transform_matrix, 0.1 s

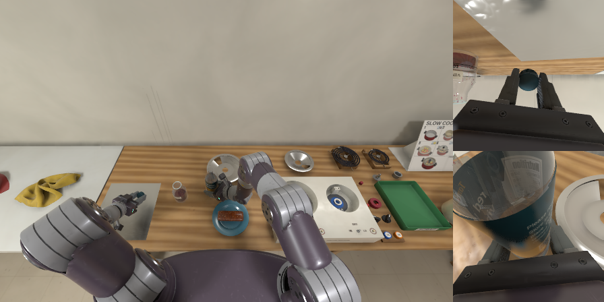R 509 83 46, 48 70 -54, 83 -56 0, 61. L 445 426 74, 77 -22 -61, 36 93 12, 33. Base. Head 0 49. Camera 21 2 893, 66 0 -75, 0 -100 0
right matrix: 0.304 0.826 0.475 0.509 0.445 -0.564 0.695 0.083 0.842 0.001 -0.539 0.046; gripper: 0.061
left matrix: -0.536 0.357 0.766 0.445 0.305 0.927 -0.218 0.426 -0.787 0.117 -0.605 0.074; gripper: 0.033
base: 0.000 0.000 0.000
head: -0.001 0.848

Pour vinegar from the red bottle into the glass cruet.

right matrix: 0.301 0.826 0.476 0.509 0.445 -0.563 0.696 0.082 0.843 0.002 -0.538 0.040; gripper: 0.055
left gripper: 0.027
